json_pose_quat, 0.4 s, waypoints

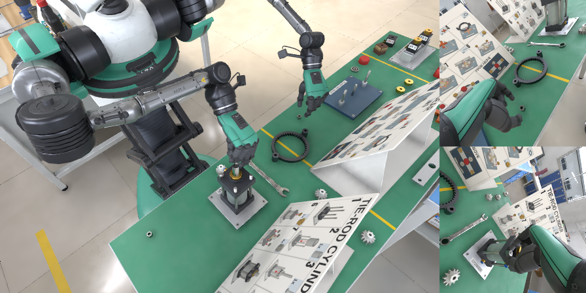R 462 30 152, 7 -38 -92, 98 21 -1, 5, tips 16 33 124, 16 61 126, 7 45 62, -10 42 56, -22 42 51. L 407 389 44, -6 -12 -99, -89 45 0, 21, tips 15 -21 124, 15 -72 125, 6 -43 73, -10 -40 66, -21 -39 59. Base. Camera 756 -223 733, -50 34 -80, 65 76 -8
{"right": {"position": [0.462, 0.030, 0.152], "rotation": [0.150, 0.616, 0.762, -0.130], "gripper": 0.005, "thumb": [0.016, 0.033, 0.124], "index": [0.016, 0.061, 0.126], "middle": [0.007, 0.045, 0.062], "ring": [-0.010, 0.042, 0.056], "little": [-0.022, 0.042, 0.051]}, "left": {"position": [0.407, 0.389, 0.044], "rotation": [0.058, 0.524, -0.849, 0.034], "gripper": 0.021, "thumb": [0.015, -0.021, 0.124], "index": [0.015, -0.072, 0.125], "middle": [0.006, -0.043, 0.073], "ring": [-0.010, -0.040, 0.066], "little": [-0.021, -0.039, 0.059]}, "base": [0.000, 0.000, 0.000]}

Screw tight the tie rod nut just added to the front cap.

{"right": {"position": [0.460, 0.027, 0.152], "rotation": [0.179, 0.229, 0.955, -0.053], "gripper": 0.009, "thumb": [0.016, 0.030, 0.124], "index": [0.016, 0.064, 0.126], "middle": [0.007, 0.045, 0.063], "ring": [-0.011, 0.043, 0.056], "little": [-0.021, 0.042, 0.051]}, "left": {"position": [0.406, 0.388, 0.045], "thumb": [0.015, -0.022, 0.124]}}
